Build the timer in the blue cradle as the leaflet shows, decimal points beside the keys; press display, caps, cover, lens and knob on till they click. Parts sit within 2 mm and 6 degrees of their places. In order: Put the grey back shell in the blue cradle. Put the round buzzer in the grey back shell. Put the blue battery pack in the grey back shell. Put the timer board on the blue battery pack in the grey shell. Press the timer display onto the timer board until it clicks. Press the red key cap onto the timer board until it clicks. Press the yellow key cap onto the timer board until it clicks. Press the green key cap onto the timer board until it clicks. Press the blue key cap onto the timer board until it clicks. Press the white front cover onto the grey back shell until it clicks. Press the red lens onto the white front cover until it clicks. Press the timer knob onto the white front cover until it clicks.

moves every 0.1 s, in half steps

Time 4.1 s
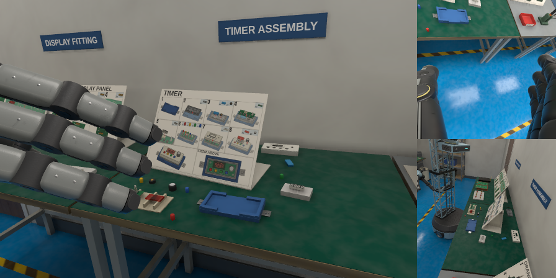C520 R464533321562566543574469440153t500408676i530590678m500590678r470590678e405376319

hold
R501500503
B500500499
B500500498
R501500503 B500500497
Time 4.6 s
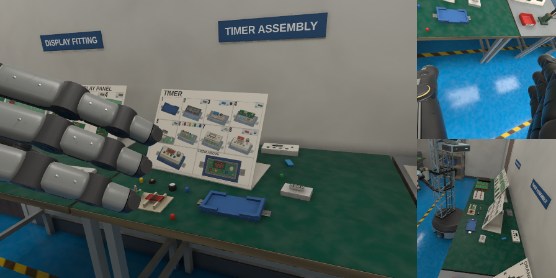C520 R464533321562566543574469440153t500408676i530590678m500590678r470590678e405376319

R501500506 B500500497
R500500507500498500500 B500500496
R502500508 B500500495
R502500508500498500500 B500500494
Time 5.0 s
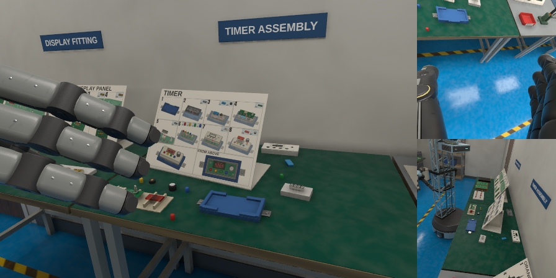C520 R463533321562566542573469439153t500408676i530590678m500590678r470590678e404376319

R504500509 B500500493
R504498512500498500500 B500500492
R505498515 B500500491
R506500518500496500500 B500500491
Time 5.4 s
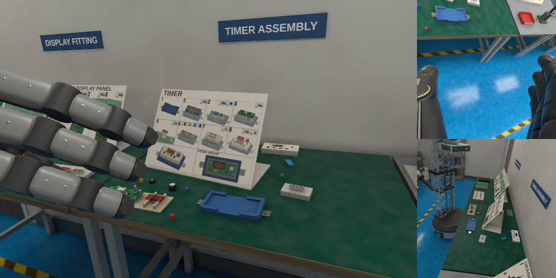C520 R463533319563566542573469439153t500408676i530590678m500590678r470590678e404376317

R506500518500496500500 B500500490
R509500520500496500500 B500500489
R508498521500496500500 B500500489
R509498524500496500500 B500500488
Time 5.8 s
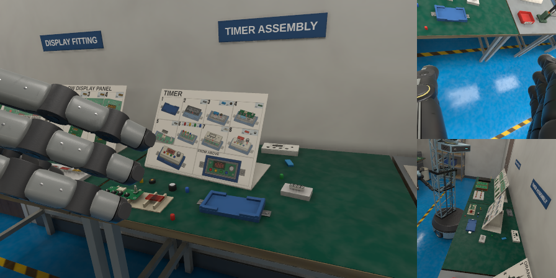C520 R463533319563566542573469439153t500408676i530590678m500590678r470590678e403376316

R509500527500496500500 B500500487
R509500527500496500500 B500500486
R509500527500494500500 B500500486
R510500530500494500500 B500500485
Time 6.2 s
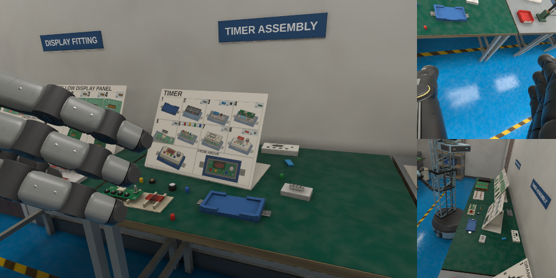C520 R462533318563566541572469438153t500408676i530590678m500590678r470590678e402375315

R512500533500494500500 B500500484
R512498533500494500500 B500500483
R512498533500494500500 B500500483
R514500534500494500500 B500500483
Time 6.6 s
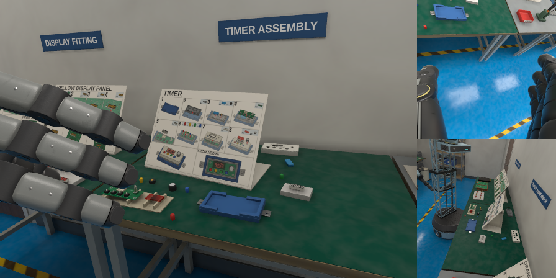C520 R462533317563566541572469438153t500408676i530590678m500590678r470590678e402375313

R515500537500492500500 B500500482
R515500540500492500500 B500500481
R515500540500494500500 B500500480
R514498542500494500500 B500500480
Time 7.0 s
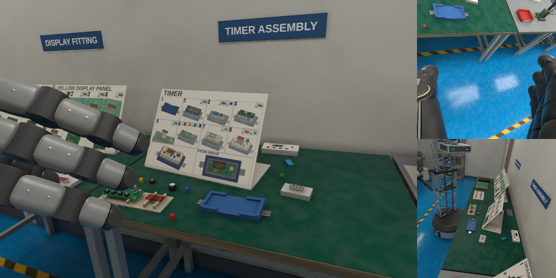C520 R462533316563566541572469438153t500408676i530590678m500590678r470590678e401375311

R515498544500492500500 B500500479
R517500546500492500500 B500500479
R518500544500492500500 B500500479
R517500546500490500500 B500500478
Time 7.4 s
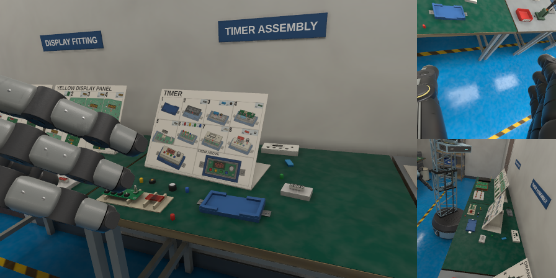C520 R462533316564566540572469437153t500408676i530590678m500590678r470590678e400375308

R517500548500490500500 B500500477
R519500549500492500500 B500500477
R519498549500492500500 B500500477
R519498549500490500500 B500500477
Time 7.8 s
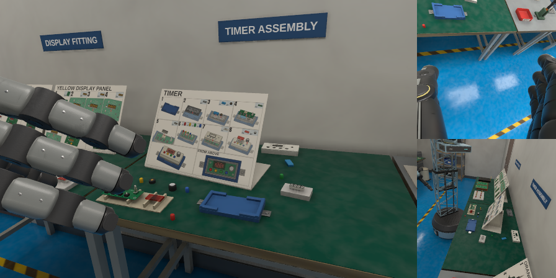C520 R462533316564566540571469437153t500408676i530590678m500590678r470590678e399374306

R520500552500490500500 B500500476
R520500552500490500500 B500500476
R520500552500490500500 B500500475
R521498553500490500500 B500500475
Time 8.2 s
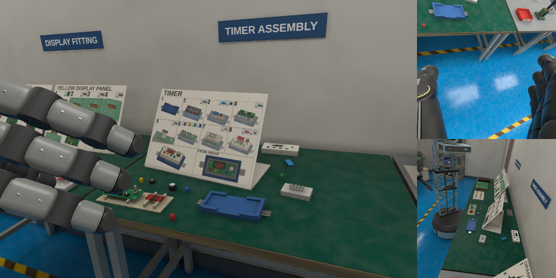C520 R462533315564566540572469437153t500408676i530590678m500590678r470590678e398374304

R520500552500492500500 B500500475
R520500555500490500500 B500500475
R519500557500490500500 B500500475
R522500556500490500500 B500500475
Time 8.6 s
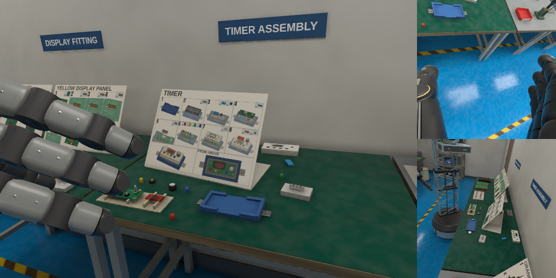C520 R461533315564566540571469437153t500408676i530590678m500590678r470590678e396374301

R522500556500490500500 B500500474
R522500556500490500500 B500500474
R522498556502490501500 B500500474
R521498558502490501500 B500500474
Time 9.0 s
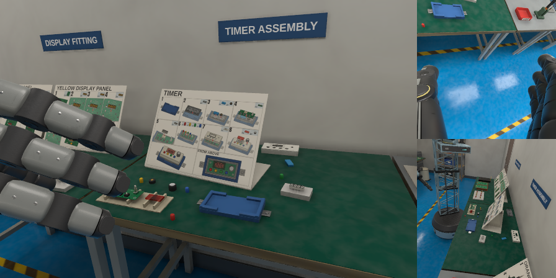C520 R461533315564566540571470437153t500408676i530590678m500590678r470590678e395374298

R521500558500488500500 B500500474
R522500556500488500500 B500500474
R522500556500490500500 B500500474
R521498558500490500500 B500500475
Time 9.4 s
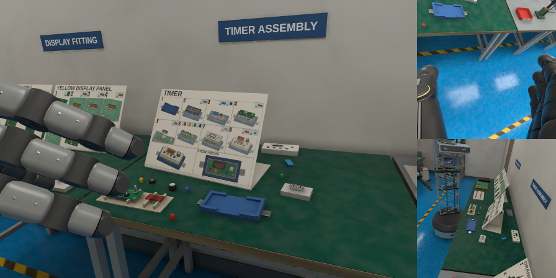C520 R461533315564566540571470437153t500408676i530590678m500590678r470590678e394374296

R523498559500490500500 B500500475
R523500559500490500500 B500500475
R520502555500490500500 B500500474
R520500555500490500500 B500500475
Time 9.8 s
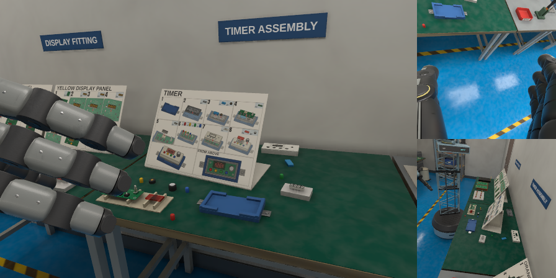C520 R461533315564566540571469437153t500408676i530590678m500590678r470590678e392374293

R520498555500490500500 B500500475
R521498558500488500500 B500500475
R520500555500490500500 B500500475
R520500555500490500500 B500500476
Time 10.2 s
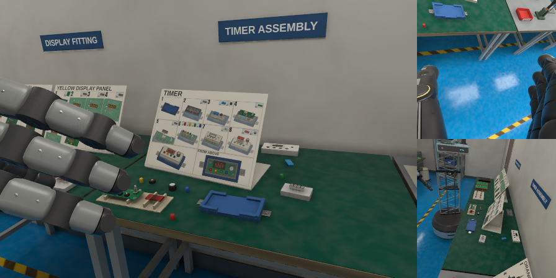C520 R461533315564566540571469437153t500408676i530590678m500590678r470590678e391374291

R520500555500490500500 B500500477
R523500554500490500500 B500500477
R521500553500490500500 B500500477
R519500549500490500500 B500500477
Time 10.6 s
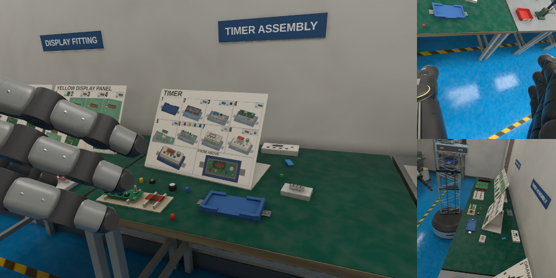C520 R462533316563566540572469437153t500408676i530590678m500590678r470590678e390375289

R519498549500490500500 B500500478
R519498549500492500500 B500500478
R518500551500492500500 B500500478
R517500548500492500500 B500500479
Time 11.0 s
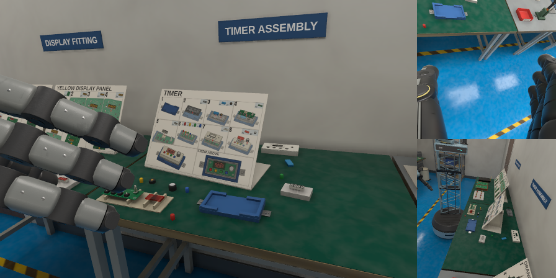C520 R462533316563566540572469437153t500408676i530590678m500590678r470590678e389375287

R518500547501490498500 B500500480
R518500547500490500500 B500500480
R517500546500492500500 B500500481
R517498546500492500500 B500500481
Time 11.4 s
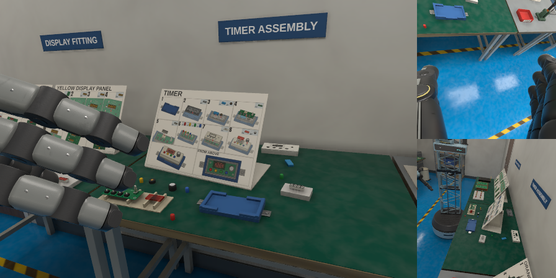C520 R462533317563566541572469438153t500408676i530590678m500590678r470590678e388375285

R515500544500492500500 B500500482
R515500540500494500500 B500500483
R515500540500494500500 B500500483
R515500540500492500500 B500500483
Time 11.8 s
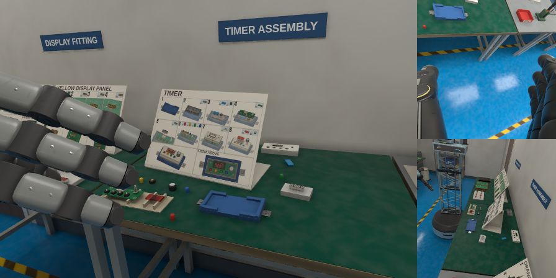C520 R462533317563566541572469438153t500408676i530590678m500590678r470590678e387376284

R514500539500492500500 B500500484
R513500536500494500500 B500500486
R513500536500494500500 B500500486
R512500533500494500500 B500500487
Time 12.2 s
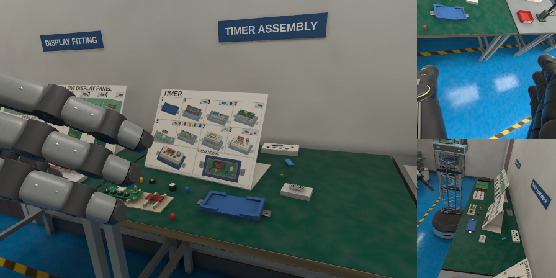C520 R463533318563566541572469438153t500408676i530590678m500590678r470590678e387376283

R512500531502494501500 B500500487
R510500530502494501500 B500500488
R509500527500494500500 B500500489
R509498527 B500500490
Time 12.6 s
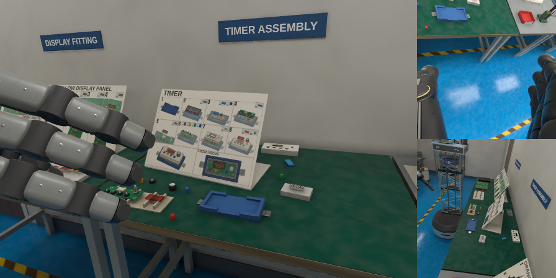C520 R463533319563566542573470439153t500408676i530590678m500590678r470590678e387376282

R509498527500496500500 B500500490
R509500524500494500500 B500500491
R509500520 B500500492
R509500520500496500500 B500500493
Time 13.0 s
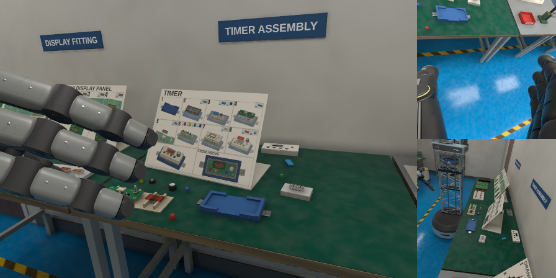C520 R463533320563566542573470439153t500408676i530590678m500590678r470590678e386377282

R506500520 B500500493
R506500518500498500500 B500500494
R503500514500498500500 B500500495
R504500512500496500500 B500500496
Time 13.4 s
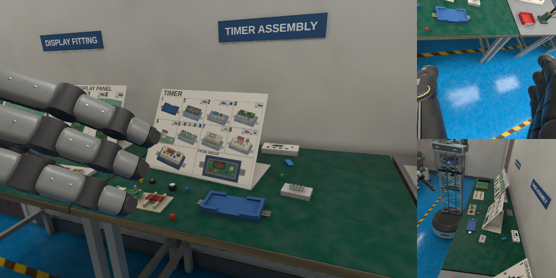C520 R463533321562566542573469439153t500408676i530590678m500590678r470590678e387377281

R504500512
R504498509 B500500498
R502498508
R501500506
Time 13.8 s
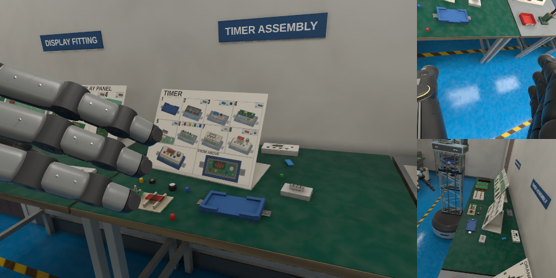C520 R464533322562566543574469440153t500408676i530590678m500590678r470590678e387377282

R502500504500498500500
R502500504
hold
hold
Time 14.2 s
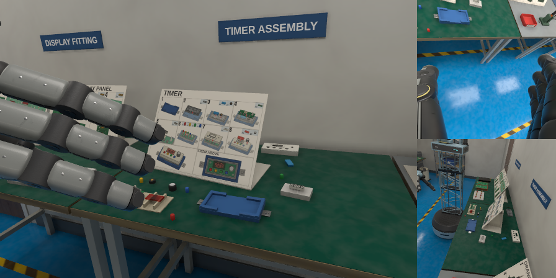C520 R464533322562566543574469440153t500408676i530590678m500590678r470590678e387377282

hold
B502500500
B509500500
B519500500
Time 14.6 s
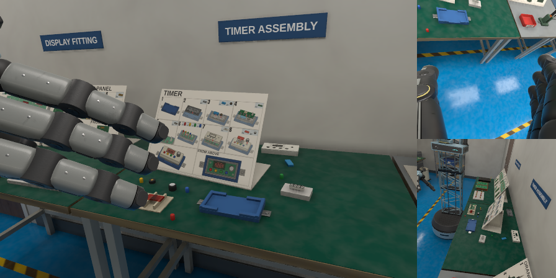C520 R466532322562566543574469440153t500408676i530590678m500590678r470590678e389377281

B529500500
B539500500
B547500500
B554500499
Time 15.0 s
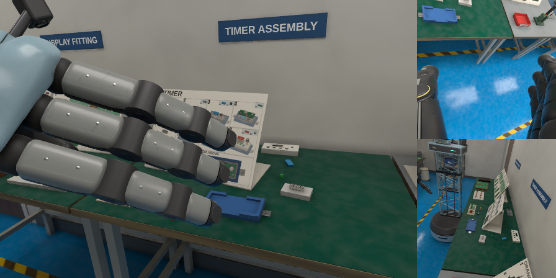C520 R482533315562566543574469440153t500408676i530590678m500590678r470590678e403377275

B560500499
B565500500
B568500500
B569500500
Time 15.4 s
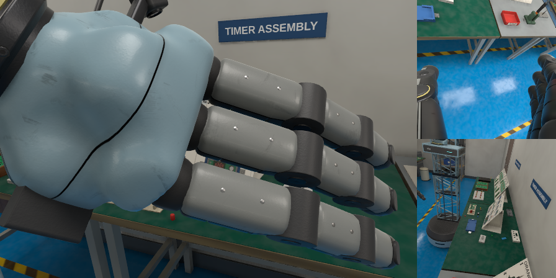C520 R508533303562566543574469440153t500408676i530590678m500590678r470590678e428377264

B569500500
B567500500
B564500500
B559500500
